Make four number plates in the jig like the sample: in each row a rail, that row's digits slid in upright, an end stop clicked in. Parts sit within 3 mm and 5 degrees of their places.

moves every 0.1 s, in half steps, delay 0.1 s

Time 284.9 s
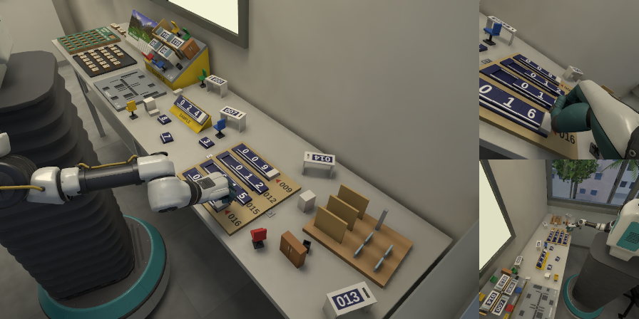C543 R484671398521594527576467556000t530554585i516555627m506544580r489541575l476540573e380612361

Rt494495498i500496499m500499497r501499495l501500492
R500502502t497498498i500496499
R500516502t499498499i501496499r500500499
R500528502500500498500
R500524502
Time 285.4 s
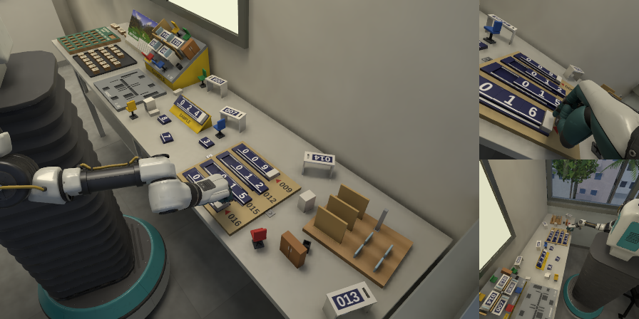C543 R484674398521594527576467556000t521545580i517549625m506543574r490540566l478539559e381613362

R498518502
R498516502
R498516502
R498522502
R498530500i499501500
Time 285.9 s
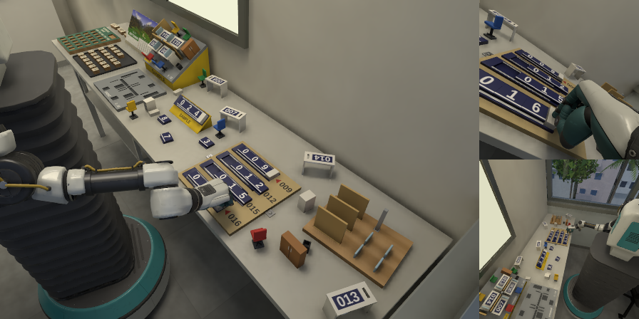C543 R484678399522593528576465556000t521544581i518547624m506543574r490540566l478539559e382613364

R496536500
R494540499
R494540497i499505502
R494540497
Ri499506502
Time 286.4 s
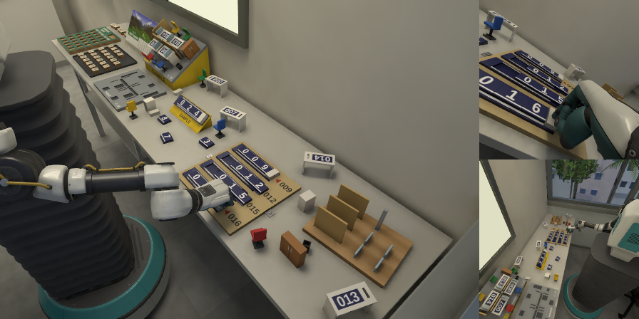C543 R485678399524593529575464555000t521543580i518545623m506543574r490540566l478539559e384613365

Ri499504501
R494536497
R494522497
R492508497
R494496499i499505502
R496484500i498506502
